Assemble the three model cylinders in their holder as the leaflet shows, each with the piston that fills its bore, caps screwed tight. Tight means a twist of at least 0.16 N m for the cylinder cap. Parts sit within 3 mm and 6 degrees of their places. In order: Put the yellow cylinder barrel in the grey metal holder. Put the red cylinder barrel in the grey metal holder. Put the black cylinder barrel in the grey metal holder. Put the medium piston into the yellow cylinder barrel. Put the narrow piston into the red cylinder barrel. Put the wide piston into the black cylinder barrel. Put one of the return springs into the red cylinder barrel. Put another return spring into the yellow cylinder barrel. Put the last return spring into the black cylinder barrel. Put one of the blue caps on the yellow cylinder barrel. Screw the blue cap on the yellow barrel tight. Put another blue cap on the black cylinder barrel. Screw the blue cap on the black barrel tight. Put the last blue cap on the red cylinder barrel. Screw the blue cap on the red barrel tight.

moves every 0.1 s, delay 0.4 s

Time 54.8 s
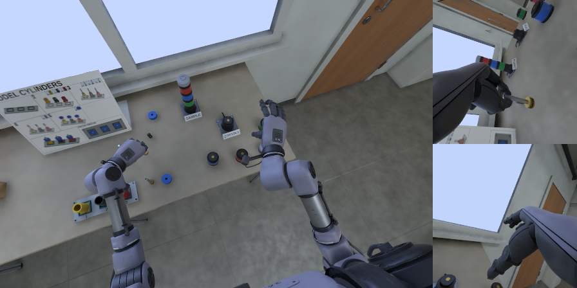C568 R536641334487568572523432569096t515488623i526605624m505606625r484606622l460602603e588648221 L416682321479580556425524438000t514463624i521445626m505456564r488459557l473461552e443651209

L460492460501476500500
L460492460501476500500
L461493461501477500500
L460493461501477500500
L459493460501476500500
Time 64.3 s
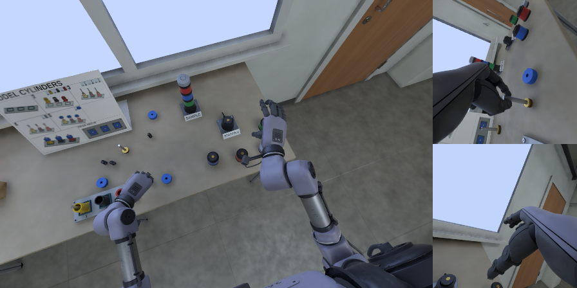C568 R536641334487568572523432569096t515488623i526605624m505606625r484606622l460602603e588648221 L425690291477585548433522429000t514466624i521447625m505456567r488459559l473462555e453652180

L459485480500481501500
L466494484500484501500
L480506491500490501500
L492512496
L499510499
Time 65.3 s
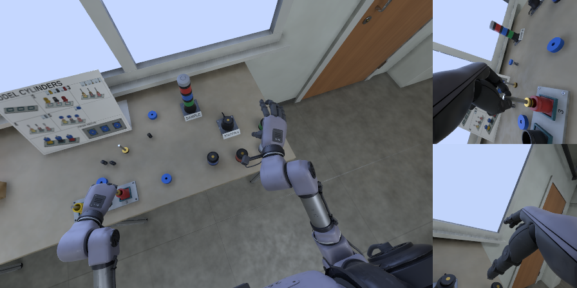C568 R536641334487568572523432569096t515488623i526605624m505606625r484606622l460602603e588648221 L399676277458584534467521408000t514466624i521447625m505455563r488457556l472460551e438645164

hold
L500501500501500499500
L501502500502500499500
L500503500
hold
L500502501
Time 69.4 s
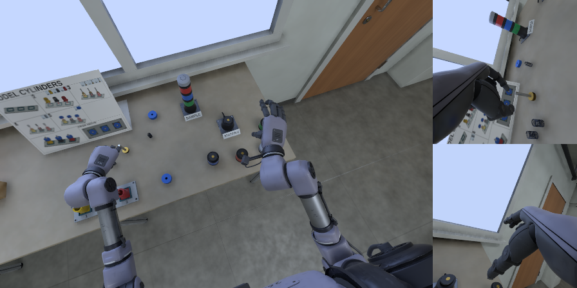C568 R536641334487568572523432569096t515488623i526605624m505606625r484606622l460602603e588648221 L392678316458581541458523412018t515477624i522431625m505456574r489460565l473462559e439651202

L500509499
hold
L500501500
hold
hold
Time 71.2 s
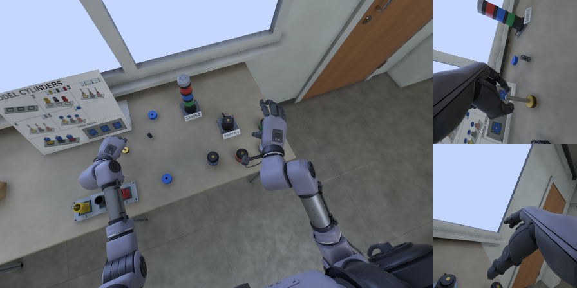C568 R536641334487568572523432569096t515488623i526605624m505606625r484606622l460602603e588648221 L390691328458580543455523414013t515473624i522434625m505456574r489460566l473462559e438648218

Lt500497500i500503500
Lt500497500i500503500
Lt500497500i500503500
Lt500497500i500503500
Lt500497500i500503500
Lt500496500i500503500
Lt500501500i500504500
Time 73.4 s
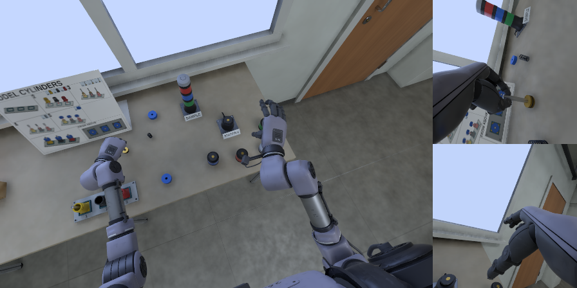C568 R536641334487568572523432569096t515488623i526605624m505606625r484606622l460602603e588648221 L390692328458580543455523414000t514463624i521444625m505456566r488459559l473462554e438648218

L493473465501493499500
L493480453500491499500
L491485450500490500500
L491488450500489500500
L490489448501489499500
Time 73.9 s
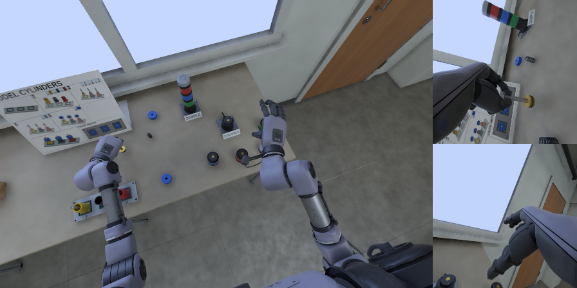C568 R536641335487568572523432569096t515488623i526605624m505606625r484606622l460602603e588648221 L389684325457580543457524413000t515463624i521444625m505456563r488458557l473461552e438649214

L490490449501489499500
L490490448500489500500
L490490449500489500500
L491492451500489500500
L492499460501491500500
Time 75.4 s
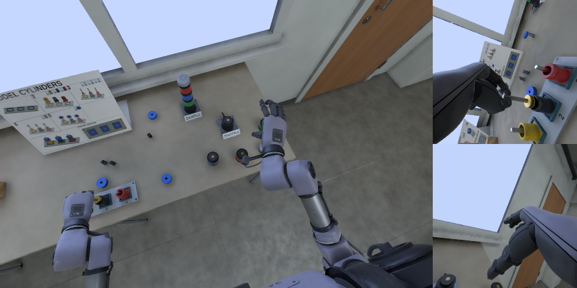C568 R536641334487568572523432569096t515488623i526605624m505606625r484606622l460602603e588648221 L379676269446580525495526404000t515463624i521444625m505455563r488458556l472460551e430641158

L499501500
L499502501
L499502501
L500502500
L500502500
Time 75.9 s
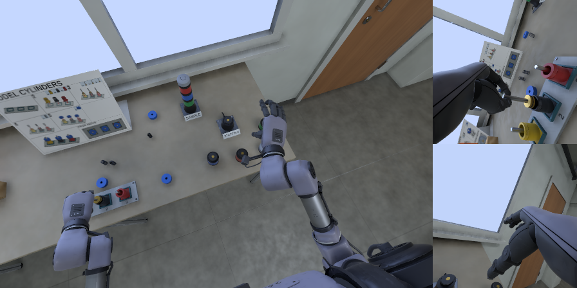C568 R536641334487568572523432569096t515488623i526605624m505606625r484606622l460602603e588648221 L379676269446580525495526404000t515463624i521444625m505455563r488458556l472460551e430641158

L500503500
L500504500
L500504500
hold
hold
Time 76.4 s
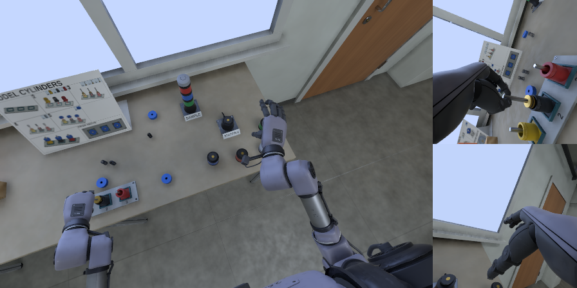C568 R536641334487568572523432569096t515488623i526605624m505606625r484606622l460602603e588648221 L379678269446580525495526404000t515463624i521444625m505455563r488458556l472460551e431641159

hold
L500507500t503490497r500499500l500499499
L500514500
L500519500
L500519500
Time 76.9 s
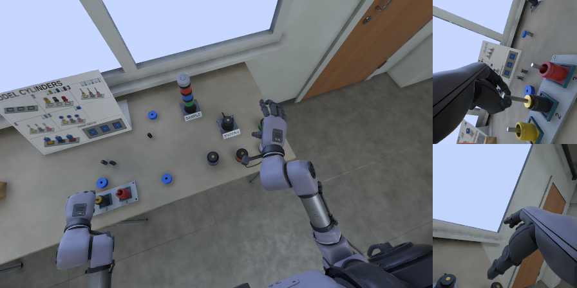C568 R536641334487568572523432569096t515488623i526605624m505606625r484606622l460602603e588648221 L379679270446580525495526404000t515463624i521444625m505455563r488458556l472460551e431642159

L500516499
L500511500
L500506500
hold
hold
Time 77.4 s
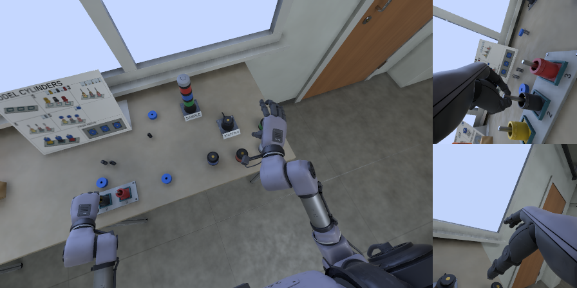C568 R536641334487568572523432569096t515488623i526605624m505606625r484606622l460602603e588648221 L379686270446580525495526404000t515463624i521444625m505455563r488457556l472459550e435643161

hold
Lt503493498i500507498
L500500500t501498499i500502499
L500499500t500501500i500499500
L500496500
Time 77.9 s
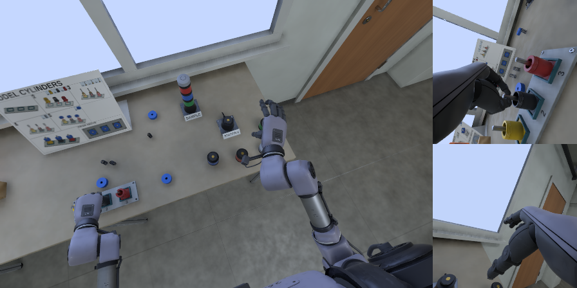C568 R536641334487568572523432569096t515488623i526605624m505606625r484606622l460602603e588648221 L379689269446580525495526404000t515463624i521444625m505455563r488457556l472459550e436644162

L500485500t500501500i500499500
L501474503500501500500i500499500
L507472516500506500500t500503500i500497500
L515476531499511500500t500507500i500493500m500501504r500502503l500501503
L521488543499515501500t500511500i501490500m500500506r500501505l501503505
L524499548500517501500t500512500i501488500m500500506r500501505l501502506
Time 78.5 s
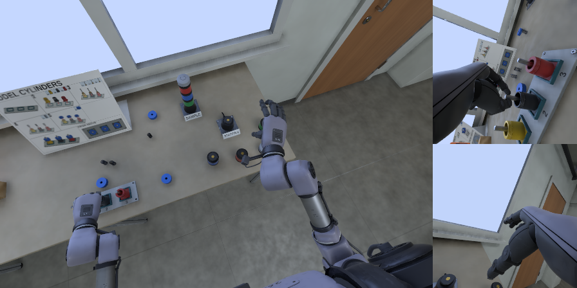C568 R536641334487568572523432569096t515488623i526605624m505606625r484606622l460602603e588648221 L379686269446580525495526404001t515465624i521442625m505455563r488457556l472459550e435643161

L524507549500518500500m500500506r500501506l500502505
L524509548499519500500m500501505l500500504
L523509549499519500500m500501504r500502504
L525510551500519500500l500500502
L524510551500518500500m500500501
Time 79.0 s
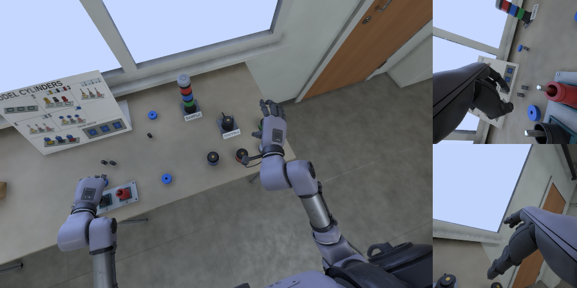C568 R536641334487568572523432569096t515488623i526605624m505606625r484606622l460602603e588648221 L387678286450580534475525406016t515475624i522432625m505456568r488458560l473462555e436648174

L524509548499518500500m500500501r500500501
L523509549499518500500
L523510550500519500500
L523510549500518500500
L522511547499517501500
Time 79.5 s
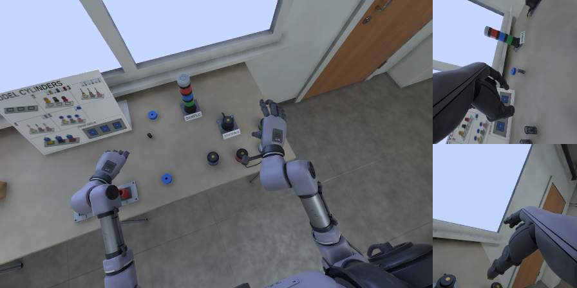C568 R536641334487568572523432569096t515488623i526605624m505606625r484606622l460602603e588648221 L400682312463580548446524419022t514479624i523427625m505457573r489460566l473462559e440651199

L520514541499515501500
L515516530499511500500
L508517516500507500500
L502514505
L500508499
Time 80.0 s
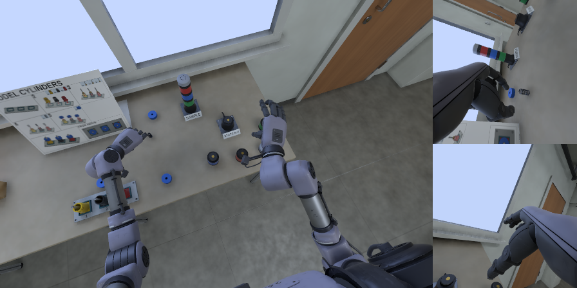C568 R536641334487568572523432569096t515488623i526605624m505606625r484606622l460602603e588648221 L412688338479580557423522440022t514479624i523427625m505457574r489460566l473462560e439645228

L500503499
hold
hold
hold
hold
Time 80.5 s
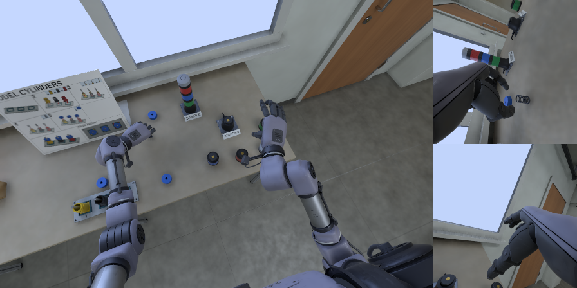C568 R536641334487568572523432569096t515488623i526605624m505606625r484606622l460602603e588648221 L417695347486580559417522449022t514479624i523427625m505457574r489460566l473462560e437638239

hold
L500508500t501497500i500502500
L500516501t501496500i500503500
L500517501499500500500i500503500
L500512501t500497500i500503500
Lt500497500i500503500
L500502500i500503500
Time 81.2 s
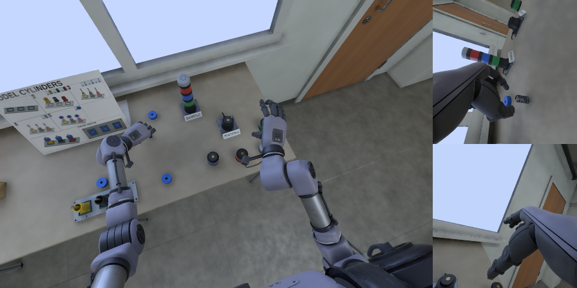C568 R536641334487568572523432569096t515488623i526605624m505606625r484606622l460602603e588648221 L417696347486580559417522449022t515479624i523428625m505457574r489460566l473462560e437638240

Lt500497500i500503500
Lt500497500i500503500
Lt500497500i500503500
Lt500497500i500503500
Lt500497500i500503500
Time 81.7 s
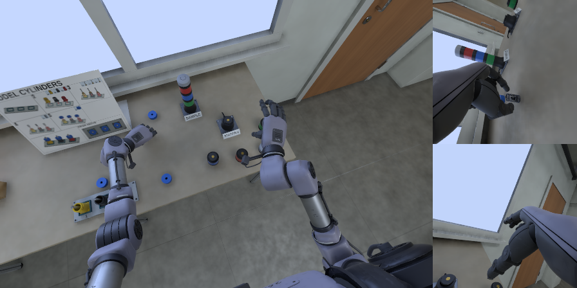C568 R536641334487568572523432569096t515488623i526605624m505606625r484606622l460602603e588648221 L417701347486580558417522449014t515474624i522433625m505457574r489460566l473462559e435635243

Lt500497500i500503500
Lt500497500i500503500
Lt500497500i500503500
Lt500499500i500502500
Lt500497499i500503499r500500499
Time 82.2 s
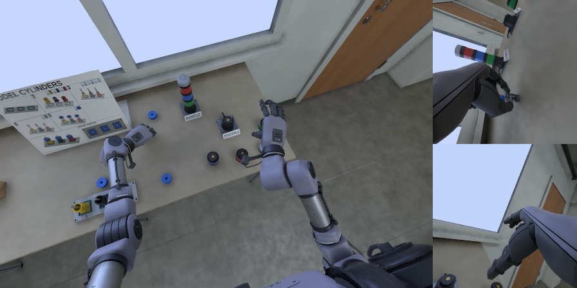C568 R536641334487568572523432569096t515488623i526605624m505606625r484606622l460602603e588648221 L417701347486580558417522449008t515470624i522437625m505457574r489460566l473462560e435635243

Lt501493498i500507498m500500497r500500497l500500498
Lt501490497i499510497
Li499509497m500500497r500500497l500500497
Lt501489497i499510497m500500497r500500497
Lt502489497m500500497l500500498
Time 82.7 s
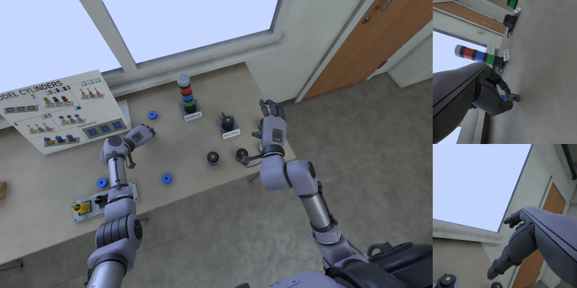C568 R536641334487568572523432569096t515488623i526605624m505606625r484606622l460602603e588648221 L417701347486580558417522449005t515468624i522439625m505457574r489460566l473462560e435635243

Lm500500497r500500497l500500498
Li499510496m500500497r500500497l500500498
hold
Lt503490497m500500497r500499497l500499498
L500498500
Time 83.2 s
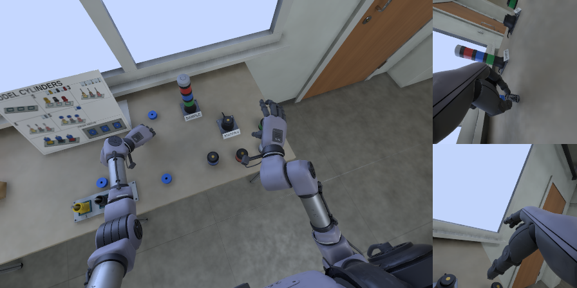C568 R536641334487568572523432569096t515488623i526605624m505606625r484606622l460602603e588648221 L417701347486580558417522449003t514466624i522441625m505457569r489460561l473462556e435635243

L500487499m500500497l500499498
L499476496500498500500m500499498r500499499l500499498
L496472481500494500500
L492473464500489500500
L489478452500486500500m500499499r500499499l500499499
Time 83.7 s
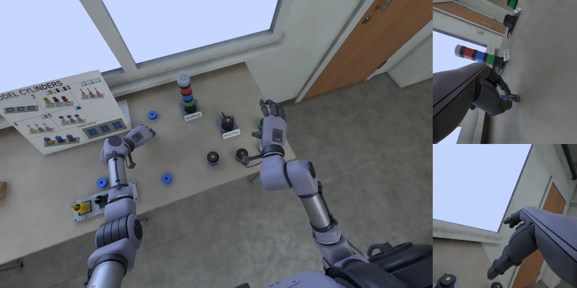C568 R536641334487568572523432569096t515488623i526605624m505606625r484606622l460602603e588648221 L417701347486580558417522449003t514466624i522441625m505457565r488459557l473462553e435635242

L488482450500485499500
L487484449500484499500
L487485448500484500500
L487485447500484500500
L487486449500485500500
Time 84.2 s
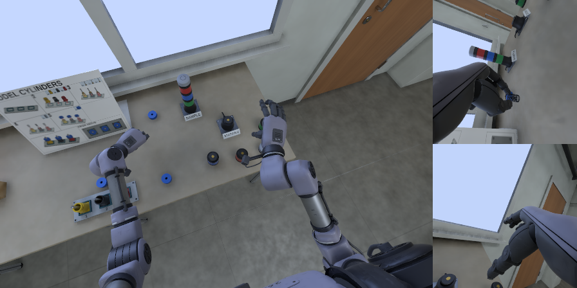C568 R537639329488568572524432569096t515488623i526605624m505606625r484606622l460602603e588646216 L415686331478580555424522439003t514466624i522441625m505455563r488458556l472461551e441645220

L487486450500484500500
L487486448500484500500
L487487448500484500500
L487489450500485501500
L489496458500487501500
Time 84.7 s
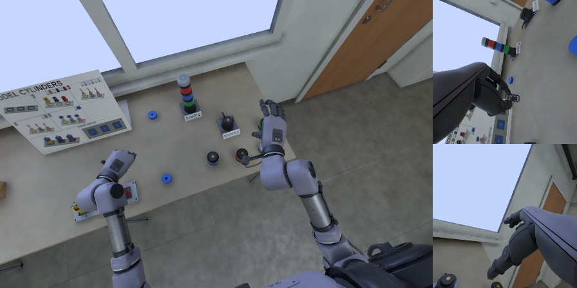C568 R542639330487568572524432569096t515488623i526605624m505606625r484606622l460602603e593647216 L413678304465581547444522420004t514466624i522441625m505455562r488457555l472460551e450651192

L492504467499489500500
L495510482
L498511494
L499509499
hold
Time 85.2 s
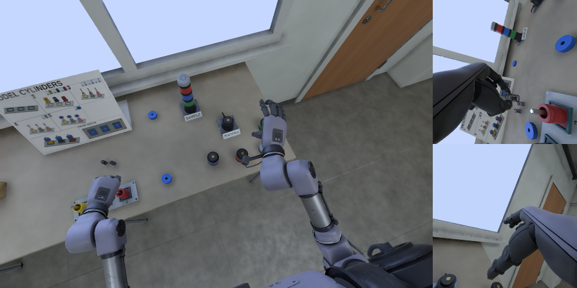C568 R536641334487568572523432569096t515488623i526605624m505606625r484606622l460602603e588648221 L400674282453581536467522408004t514466624i522441625m505455562r488457555l472460551e445649169

hold
Lt504489497
hold
hold
hold
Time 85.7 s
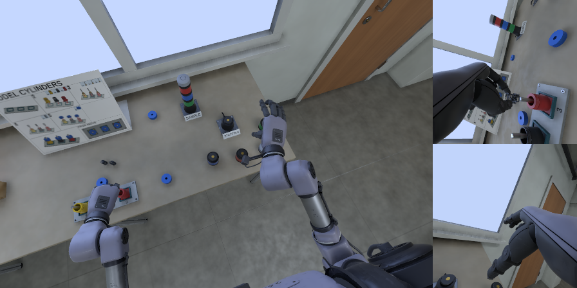C568 R536641334487568572523432569096t515488623i526605624m505606625r484606622l460602603e588648221 L399678277452581533472522406004t514466624i522441625m505455562r488457555l472460551e446647165

L500501501500500501500
L500502501
L500503501
L500503500
L500505500
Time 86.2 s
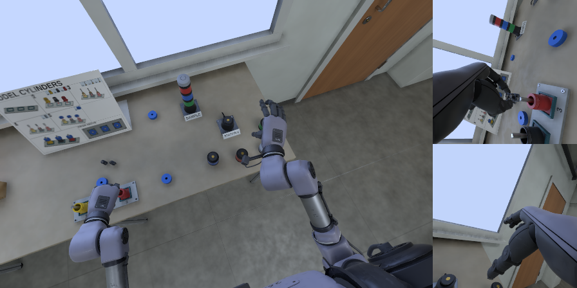C568 R536641334487568572523432569096t515488623i526605624m505606625r484606622l460602603e588648221 L399678277452581533472522406004t516467624i522441625m505455562r488457555l472460551e446647165

L500507499
L500512500
L500516500
L500519500
L500519500
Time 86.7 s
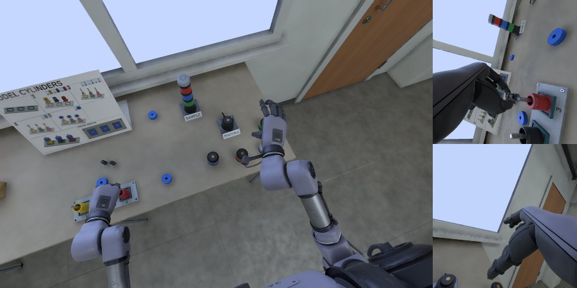C568 R536641334487568572523432569096t515488623i526605624m505606625r484606622l460602603e588648221 L399680277451581533472521406004t516467624i522441625m505455562r488457555l472460551e447648166

L500516500
L500511500
Lt501489497
hold
hold
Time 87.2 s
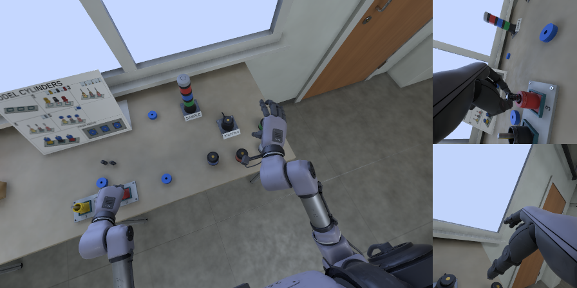C568 R536641334487568572523432569096t515488623i526605624m505606625r484606622l460602603e588648221 L399688277451581533472521406004t516467624i522441625m505455562r488457555l472460551e449648167

Lt501495499i499505499
L500499500t501500500i500499500
Lt501501500
L500498500
Lt500501500i500499500
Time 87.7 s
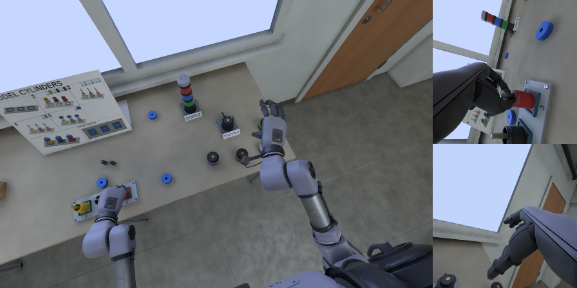C568 R536641334487568572523432569096t515488623i526605624m505606625r484606622l460602603e588648221 L399690277451581533472521406004t515466624i522441625m505455562r488457555l472460551e450648167

L500497500t500501500
L500487500t500505500i500495500m500500501r500500501
L499476502t500509500i501492500m500501505r500502505l500501504
L489473512500501500500t500510500i501491500m500501506r500502507l501503505
L479478525500502500500i501493500m500500506r500502508l501502506
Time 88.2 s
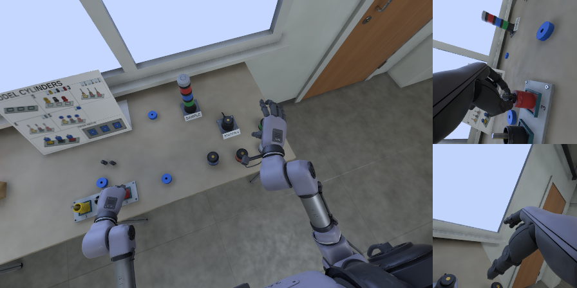C568 R536641334487568572523432569096t515488623i526605624m505606625r484606622l460602603e588648221 L399690277451581533472521406007t515468624i522439625m505455562r488457555l472460551e450648167

L470490536500503501500m500500506l500501505
L467504539501503501500m500501505r500500504
L466512539501503501500m500501504r500500502l500500502
L466514539501503500500l500500501
L467515539501503500500l500500501
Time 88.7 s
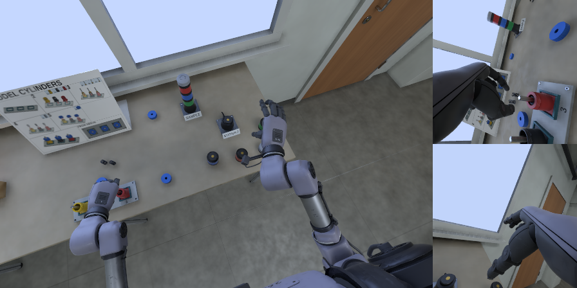C569 R539636328487568572523432569096t515488623i526605624m505606625r484606622l460602603e591644215 L397676275451581534471521407021t515478624i523429625m505456568r489460562l473462555e445644164

L468517538501503501500m500500501
L474519531500503501500
L481519523
L490518512
L498514504
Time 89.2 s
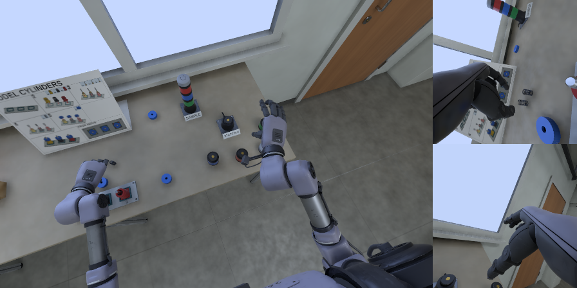C568 R536641334487568572523432569096t515488623i526605624m505606625r484606622l460602603e588648221 L377685302453580538465522409022t515480624i523428625m505457574r489460566l473462559e429649192

L501509499
hold
hold
hold
hold
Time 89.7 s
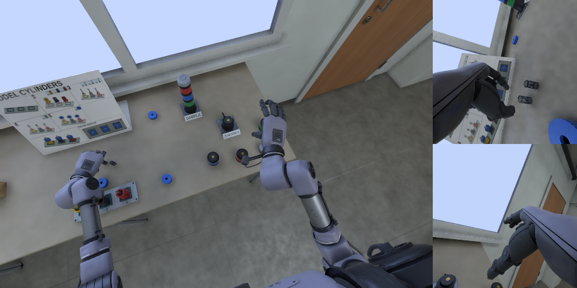C568 R536641334487568572523432569096t515488623i526605624m505606625r484606622l460602603e588648221 L368694312453580539463522410023t515480624i523428625m505457574r489460566l473462559e425646206

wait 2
L500509501t500497500i500502500
L500516501t500495500i500504500
L501517500
L500512499t500496500i500504500
L500507499t500496500i500504500
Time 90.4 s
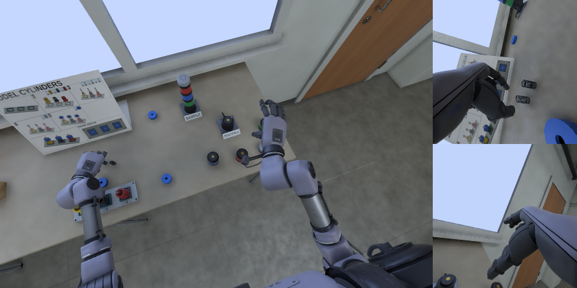C568 R536641334487568572523432569096t515488623i526605624m505606625r484606622l460602603e588648221 L369695312453579539463522410023t515480624i523428625m505457574r489460566l473462559e425646206

Lt500496500i500504500
Lt500496500i500504500
Lt500496500i500504500
Lt500496500i500504500
Lt500496500i500504500
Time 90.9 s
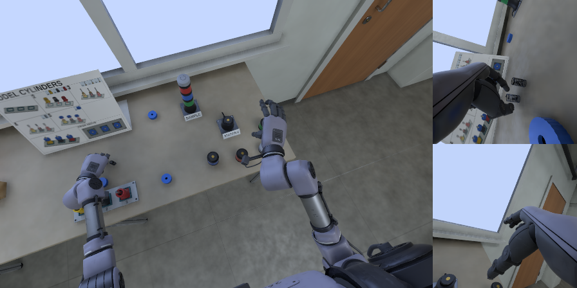C568 R536641334487568572523432569096t515488623i526605624m505606625r484606622l460602603e588648221 L369701312453579539463522410014t515474624i522433625m505457574r489460566l473462559e425646209

Lt500496500i500504500
Lt500499500i500501500
Lt501495498i500505498m500500499r500500499l500500499
Lt501491497i499509497m500500497r500500497l500500497
Lt501489496i499510496
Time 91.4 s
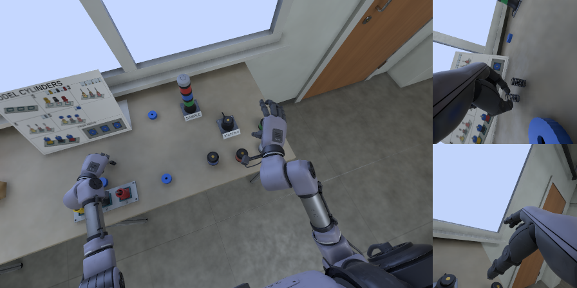C568 R536641334487568572523432569096t515488623i526605624m505606625r484606622l460602603e588648221 L369701312453579539463522410006t515468624i522438625m505457574r489460566l473462559e425646209

Lt501490497m500500497r500500497
Lt501490497i499510496m500500497r500500497l500500498
Li499510497m500500497l500500498
L500498500t502490497m500500497r500500497l500500498
L500487499t503492498i499508498m500500497r500499497l500500498
